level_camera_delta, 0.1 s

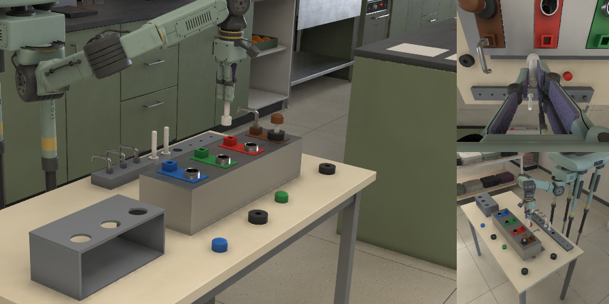R 22 508 1975, -1 100 1, -56 0 -83, 11. Base. Camera 753, 2 32 95, 100 -5 0

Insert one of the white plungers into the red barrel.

R534489459499500499489 B500500500
